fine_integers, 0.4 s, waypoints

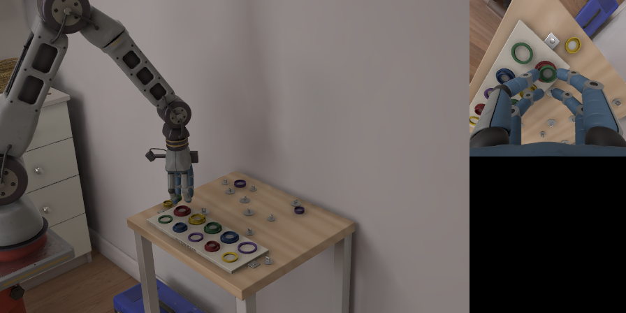R 728 -144 860, 1 0 -100, 73 68 1, 24, tips 18 -19 147, 18 21 147, -18 14 145, -18 -14 145. Base. Camera -122 -1353 1634, 60 69 -41, 74 -67 -5
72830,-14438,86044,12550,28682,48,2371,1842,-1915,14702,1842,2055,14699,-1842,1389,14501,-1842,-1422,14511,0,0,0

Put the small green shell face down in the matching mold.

67683,-15883,85148,16772,26502,66,903,1843,-1367,14593,1842,1310,14506,-1842,1442,14459,-1842,-1410,14515,-14,-2,0
